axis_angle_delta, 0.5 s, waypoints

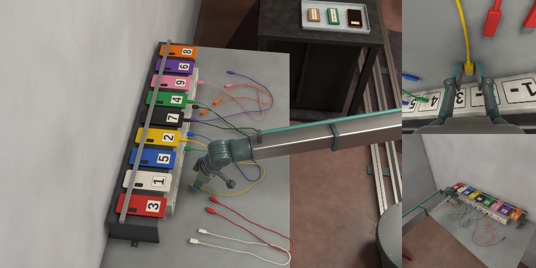R 1031 224 19, 33 -11 -94, 30 95 0, 25. Base. Camera 903 1226 1434, 8 -66 -75, -99 -11 0

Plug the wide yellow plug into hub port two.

gripper: 0.0
base: 0.0 0.0 0.0
